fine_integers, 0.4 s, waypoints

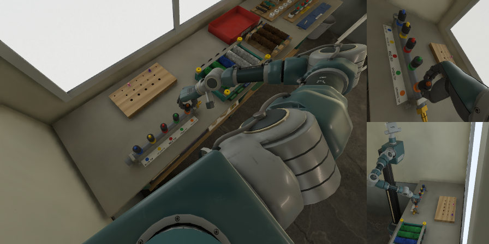R 396 -266 111, 1 -2 -100, 61 80 -1, 25, tips 16 26 124, 24 66 125, 6 66 125, -10 43 56, -22 42 51. Base. Head -34 66. Camera 101 -40 753, 34 -23 -91, -57 -82 0
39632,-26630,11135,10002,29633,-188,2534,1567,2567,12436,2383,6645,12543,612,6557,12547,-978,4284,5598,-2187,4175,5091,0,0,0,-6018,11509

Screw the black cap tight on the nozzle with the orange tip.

39628,-26536,11262,14459,27766,-123,1041,1457,3562,12237,2277,6233,12441,645,5990,12374,-1065,4364,5598,-2137,4112,5083,-6,-8,-2,-6018,11509
